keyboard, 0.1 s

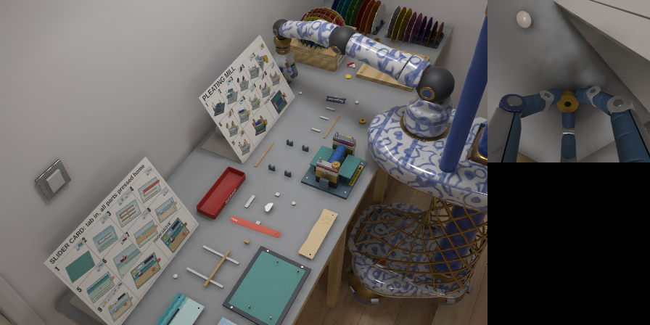R 57 1272 1640, 1 100 0, -96 0 28, 22, tips 0 -19 145, 15 9 146, -17 10 146. Base. Camera 1290, -7 73 68, 100 9 0

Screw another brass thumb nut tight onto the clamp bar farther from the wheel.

> r15 x15
